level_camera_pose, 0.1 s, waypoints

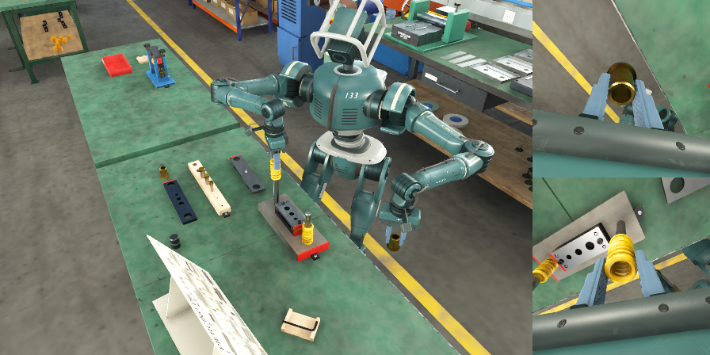R -1 845 1194, 1 100 0, -21 0 98, 35. L 357 946 907, 0 100 0, -95 0 32, 29. Base. Camera 1067, -2 61 80, 100 4 0
R500711549501600500479500598035 L589736477500600500405500532029 B500500500

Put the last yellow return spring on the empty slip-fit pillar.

R500715549501600500480500598000 L589736477500600500405500533001
